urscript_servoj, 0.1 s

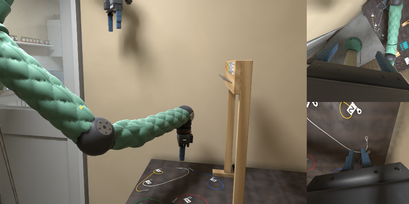R joints 41 21 -42 69 42 -90 54, 892 -203 79, -1 5 -100, 47 88 4, 20. L joints 151 16 -138 112 144 -59 55, 642 11 686, 0 0 -100, 0 -100 0, 110. Torso joints 931. Camera 275 -1116 522, 45 88 -16, 89 -45 0
servoj([0.7089, 0.3697, -0.7254, 1.2014, 0.7378, -1.5740, 0.9499]) # right
rq_move(209) # right
servoj([2.6308, 0.2728, -2.4001, 1.9634, 2.5081, -1.0336, 0.9615]) # left
rq_move(0) # left
set_torso([0.931])

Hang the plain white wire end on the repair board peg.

servoj([0.7348, 0.3069, -0.7402, 1.1078, 0.6839, -1.5465, 0.9768]) # right
servoj([2.6315, 0.2722, -2.3993, 1.9642, 2.5087, -1.0332, 0.9627]) # left
